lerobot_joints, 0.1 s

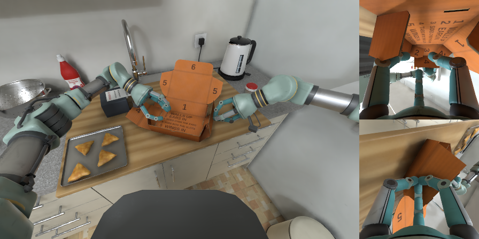R joints 88 57 -96 105 -72 51 118, 508 -146 108, 13 74 -66, 12 65 75, 0, tips 0 -10 143, 7 2 143, -7 2 142. L joints 74 28 -72 61 -80 103 3, 539 61 109, -36 -79 -51, 89 -12 -44, 45, tips 0 30 147, 26 -15 147, -26 -15 147. Torso joints 402. Base. Head 0 47. Camera 107 -1 526, 68 0 -73, 0 -100 0
{"right_j1.pos": 88.0, "right_j2.pos": 56.5, "right_j3.pos": -96.3, "right_j4.pos": 104.6, "right_j5.pos": -72.3, "right_j6.pos": 51.2, "right_j7.pos": 118.2, "right_grip.pos": 0, "right_thumb_x.pos": 0.0, "right_thumb_y.pos": -10.5, "right_thumb_z.pos": 143.4, "right_index_x.pos": 6.6, "right_index_y.pos": 1.8, "right_index_z.pos": 142.6, "right_middle_x.pos": -6.9, "right_middle_y.pos": 1.7, "right_middle_z.pos": 142.1, "left_j1.pos": 73.7, "left_j2.pos": 28.3, "left_j3.pos": -72.0, "left_j4.pos": 61.5, "left_j5.pos": -80.3, "left_j6.pos": 103.1, "left_j7.pos": 3.1, "left_grip.pos": 31, "left_thumb_x.pos": 0.0, "left_thumb_y.pos": 30.5, "left_thumb_z.pos": 146.8, "left_index_x.pos": 26.2, "left_index_y.pos": -14.9, "left_index_z.pos": 146.6, "left_middle_x.pos": -26.1, "left_middle_y.pos": -15.3, "left_middle_z.pos": 146.5, "t1.pos": 402.0, "forward.pos": 0.0, "left.pos": 0.0, "turn_left.pos": 0.0, "pan.pos": 0.0, "tilt.pos": 46.9}

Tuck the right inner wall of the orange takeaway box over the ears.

{"right_j1.pos": 88.0, "right_j2.pos": 56.5, "right_j3.pos": -96.3, "right_j4.pos": 104.5, "right_j5.pos": -72.3, "right_j6.pos": 51.2, "right_j7.pos": 118.2, "right_grip.pos": 7, "right_thumb_x.pos": 0.0, "right_thumb_y.pos": -13.6, "right_thumb_z.pos": 144.8, "right_index_x.pos": 10.4, "right_index_y.pos": 4.2, "right_index_z.pos": 144.7, "right_middle_x.pos": -10.7, "right_middle_y.pos": 4.9, "right_middle_z.pos": 144.3, "left_j1.pos": 73.7, "left_j2.pos": 28.3, "left_j3.pos": -71.9, "left_j4.pos": 61.4, "left_j5.pos": -80.3, "left_j6.pos": 103.1, "left_j7.pos": 3.0, "left_grip.pos": 32, "left_thumb_x.pos": 0.0, "left_thumb_y.pos": 30.7, "left_thumb_z.pos": 146.8, "left_index_x.pos": 26.3, "left_index_y.pos": -15.1, "left_index_z.pos": 146.7, "left_middle_x.pos": -26.4, "left_middle_y.pos": -15.6, "left_middle_z.pos": 146.6, "t1.pos": 402.0, "forward.pos": 0.0, "left.pos": 0.0, "turn_left.pos": 0.0, "pan.pos": -0.2, "tilt.pos": 46.9}
